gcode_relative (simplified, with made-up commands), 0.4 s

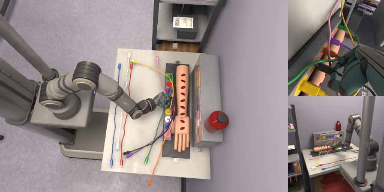R 590 65 894, 88 -11 -46, 17 98 9, 0, tips 13 31 90, 16 46 91, 5 37 53. Base. Camera 485 -286 1901, -3 35 -94, 100 8 -1

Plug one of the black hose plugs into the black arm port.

G91 G1 X-1.3 Y-2.3 Z-9.8
M100 (thumb) 2.1 13.3 -13.1
M100 (index) 3.4 -12.3 -13.2
